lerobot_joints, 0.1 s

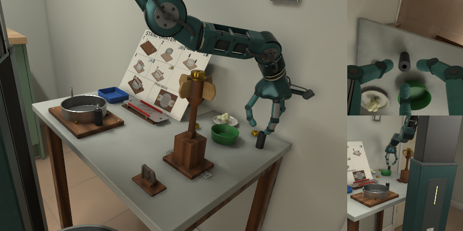R joints 11 30 54 19 -47 150, 598 -74 80, 0 0 -100, -98 -19 0, 45, tips 0 -31 152, 26 15 153, -27 15 153. Torso joints 798. Base. Camera 94 -631 411, 32 85 -42, 94 -32 7
{"j1.pos": 11.0, "j2.pos": 29.8, "j3.pos": 54.0, "j4.pos": 18.9, "j5.pos": -47.4, "j6.pos": 149.8, "grip.pos": 30, "thumb_x.pos": 0.0, "thumb_y.pos": -30.8, "thumb_z.pos": 152.5, "index_x.pos": 26.1, "index_y.pos": 15.1, "index_z.pos": 152.7, "middle_x.pos": -26.8, "middle_y.pos": 15.5, "middle_z.pos": 152.8, "t1.pos": 798.0, "forward.pos": 0.0, "left.pos": 0.0, "turn_left.pos": 0.0}

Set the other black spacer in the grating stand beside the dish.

{"j1.pos": 10.8, "j2.pos": 31.2, "j3.pos": 47.3, "j4.pos": 20.5, "j5.pos": -42.4, "j6.pos": 147.4, "grip.pos": 30, "thumb_x.pos": 0.0, "thumb_y.pos": -31.2, "thumb_z.pos": 152.5, "index_x.pos": 26.1, "index_y.pos": 15.4, "index_z.pos": 152.7, "middle_x.pos": -27.0, "middle_y.pos": 15.3, "middle_z.pos": 152.8, "t1.pos": 798.0, "forward.pos": -0.1, "left.pos": 0.0, "turn_left.pos": 0.0}
